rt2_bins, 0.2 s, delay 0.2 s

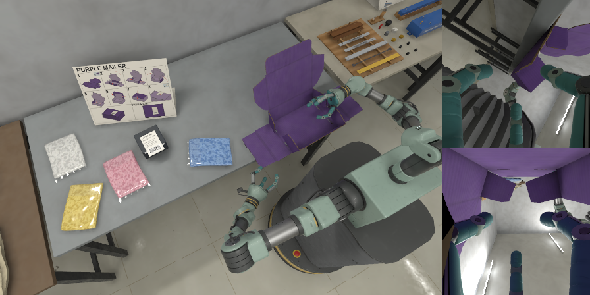R 462 -76 911, -2 99 -15, -87 5 49, 72, tips 0 -44 147, 38 22 147, -38 22 147. L 302 276 804, 53 -83 -19, 78 39 49, 73, tips 0 45 146, 38 -22 147, -39 -22 147. Base. Camera 26 657 1978, 39 -20 -90, -46 -89 0

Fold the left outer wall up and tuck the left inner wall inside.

0 128 128 128 128 128 128 125 128 128 128 128 128 128 128 128 128 144 114 158 134 119 119 124 128 128 128 128 128 128 128 128 128 128 128 128
